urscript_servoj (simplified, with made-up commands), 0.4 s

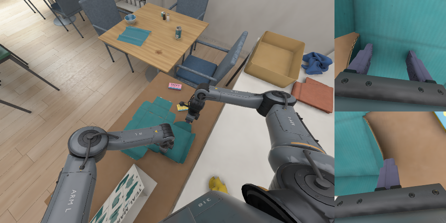R joints 54 54 -78 100 -74 -13 -88, 395 -275 59, -10 14 -99, 60 -78 -17, 0. L joints 77 -8 -123 89 -58 -12 45, 315 -65 15, 0 0 -100, 61 -79 0, 70. Torso joints 479. Base. Camera 215 -26 810, 38 -18 -91, -42 -91 0
right: servoj([0.9380, 0.9479, -1.3575, 1.7413, -1.2965, -0.2325, -1.5277])
right: rq_move(255)
left: servoj([1.3497, -0.1461, -2.1539, 1.5455, -1.0180, -0.2055, 0.7806])
left: rq_move(65)
set_torso([0.479])
set_base([0.000, 0.000, 0.0000])

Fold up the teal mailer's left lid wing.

right: servoj([0.9138, 0.9381, -1.3667, 1.7876, -1.2719, -0.1567, -1.4897])
left: servoj([1.3341, -0.1536, -2.1660, 1.5239, -1.0029, -0.2129, 0.7703])
set_base([0.000, 0.000, 0.0003])
